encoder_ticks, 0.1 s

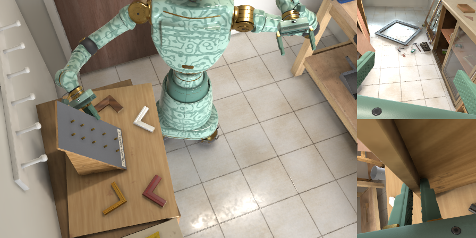R joints 36 54 -4 89 -113 89 -25, 566 -378 148, 53 61 -59, 26 -77 -58, 12. L joints -10 78 86 144 -144 121 -4, 340 434 438, 91 24 -33, 20 -97 -15, 110. Torso joints 304. Base. Camera 1323 28 1502, -50 -3 -86, -9 100 2
2459,2659,1998,3057,761,3056,1759,12,1935,2937,3028,3682,409,3425,1997,110,304,0,0,2048

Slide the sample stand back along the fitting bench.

2567,2658,1928,2898,790,3106,1614,0,1935,2940,3026,3683,409,3424,2001,110,304,0,0,2048
